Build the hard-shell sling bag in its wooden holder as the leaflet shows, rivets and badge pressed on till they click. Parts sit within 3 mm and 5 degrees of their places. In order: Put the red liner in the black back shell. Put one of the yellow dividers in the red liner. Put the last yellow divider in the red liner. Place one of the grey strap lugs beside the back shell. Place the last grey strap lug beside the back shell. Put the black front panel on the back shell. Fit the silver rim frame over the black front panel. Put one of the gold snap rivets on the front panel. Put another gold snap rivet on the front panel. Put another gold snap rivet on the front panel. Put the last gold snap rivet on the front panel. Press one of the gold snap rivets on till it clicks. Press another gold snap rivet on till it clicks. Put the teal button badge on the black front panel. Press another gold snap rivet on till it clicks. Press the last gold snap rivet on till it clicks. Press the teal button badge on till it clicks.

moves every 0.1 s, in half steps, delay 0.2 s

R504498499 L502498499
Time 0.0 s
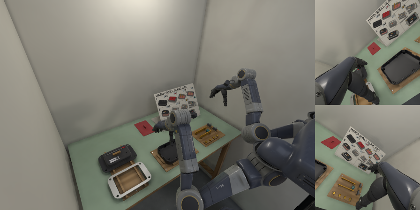C532 R604619461500600500452500587096t515488623i521606624m504606625r487607622l472604602e621617382 L518641398500600500549500413096t515512623i521394624m504394625r487393622l472396602e537643319

hold
Li501500500r500511501l500502501
R502500499 Li502500500m501500500r500542494l502524507
Li502500500m502500500r502563467l506554496
Lr503549448l507560468
Ll504536455
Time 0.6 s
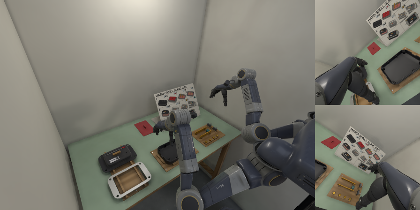C532 R604619460500600500452500587096t515488623i521606624m504606625r487607622l472604602e621617382 L518641398500600500549500413096t515512623i523395624m505394625r487426619l473413608e537643319

Ll501509466
Lr500500496l500499488
Lr500499495l501500495
Ll501499497
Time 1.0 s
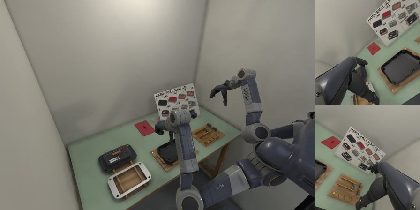C532 R603619460500600500452500587096t515488623i521606624m504606625r487607622l472604602e621618382 L518641398500600500549500413096t515512623i523394624m506394625r490461571l478462564e537643319

Ri501500500r500489501l500498501 Ll500499497
Ri502500500m501500500r500458494l502476507
Rm502500500r502437467l506446496
Rm502500500r503452448l507440467
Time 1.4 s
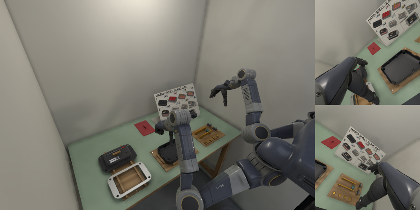C532 R603619460500600500452500587096t515488623i522605624m504606625r487588622l472596606e621618382 L518641398500600500549500413096t515512623i523394624m506394625r490460566l479461560e537643319

Ri501500500l505464455
Rl501491467
Rl500501486
Rr500500498l500501496
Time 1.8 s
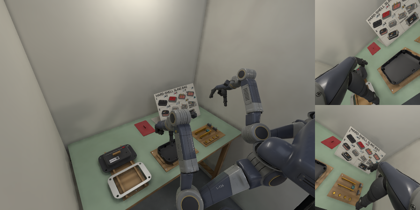C532 R604619460500600500452500587096t515488623i523605624m506606625r490540572l479537569e621618382 L518641398500600500549500413096t515512623i523394624m506394625r490460566l478461560e537643319

R502494500r500500496l500501497 L504494499
R504486499e500486502 L504484499e500486502
R504472499e500474500 L504472501e500474500
R502460499e500462500 L502460500e500462502
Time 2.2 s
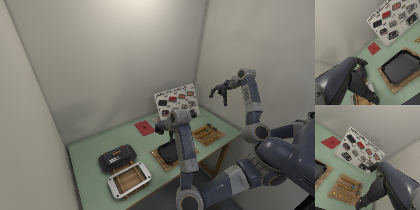C532 R603618461500600500452500587096t515488623i524605624m506606625r490540568l478539560e621617382 L518641398500600500549500413096t515512623i523394624m506394625r490460566l478461560e537643319

R502452499e499456504 L502450499e497456503
R504452499e499456504 L502450499e497456503
R504458499e500460502 L504456499e500460502
R504460499e500460500 L504458499e500460500
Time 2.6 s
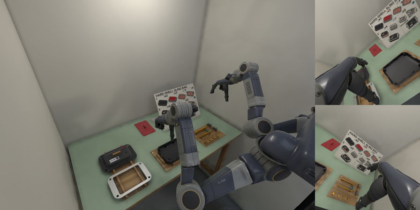C532 R603609460500600500452500587096t515488623i524605624m506606625r490540567l478539560e621609382 L518631398500600500549500413096t515512623i523394624m506394625r490460566l478461560e536635320

R502458499e500460502 L502458499e500460500
R502458499e500460502 L502458499e500460500
R504458499e500460502 L502458499e500460500
R504460499e500460500 L504460501e500462500
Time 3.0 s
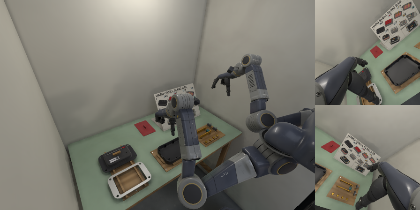C532 R603600460500600500451500587096t515488623i524605624m506606625r490540567l478539560e621600382 L518622398500600500549500413096t515512623i523394624m506394625r490460566l478461560e536625320

R504460499e500462500 L504460501e500462500
R502460499e500462502 L502458499e500462502
R502464499e500464502 L502462499e502464500
R504460499e500460500 L504460499e502462500
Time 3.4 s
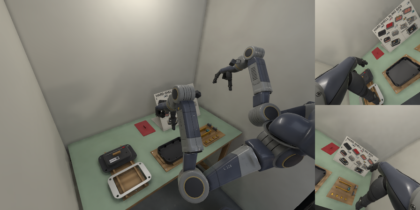C532 R604591460500600500452500587096t515488623i524605624m506606625r490540567l478539560e621591382 L518614398500600500549500413096t515512623i523394624m506394625r490460566l478461560e536617320

R504460499e500460500 L504460499e502460499
R504468499e500466498 L502468499e505466497
R502484499e500480498 L502482499
hold
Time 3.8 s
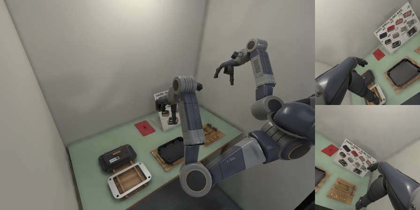C532 R604582460500600500452500587096t515488623i524605624m506606625r490540567l478539560e621581382 L518605398500600500549500413096t515512623i523394624m506394625r490460566l478461560e537606319

hold
R504496501
hold
hold
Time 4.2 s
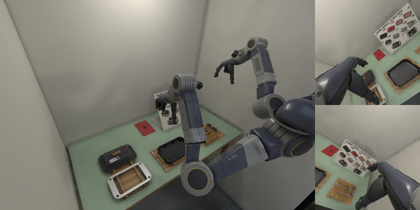C532 R603582460500600500451500587096t515488623i524605624m506606625r490540567l478539560e621580381 L518604398500600500549500413096t515512623i523394624m506394625r490460566l478461560e537606319

hold
R508498502500502502500
R512496509501506504500e500508510
R519494515502512509500e500514518
R526494521502518511500e501520531
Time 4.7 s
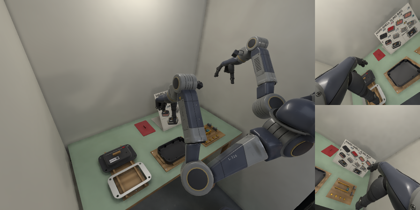C532 R604582461500600500452500588096t515488623i524605624m506606625r490540567l478539560e621580382 L518604398500600500549500413096t515512623i523394624m506394625r490460566l478461560e537606319

R534492529501522513500e502528535
R540490532502524517500e504528544
R545488533505526522500e507538547 L504498499
R549486534507530522500e512540554
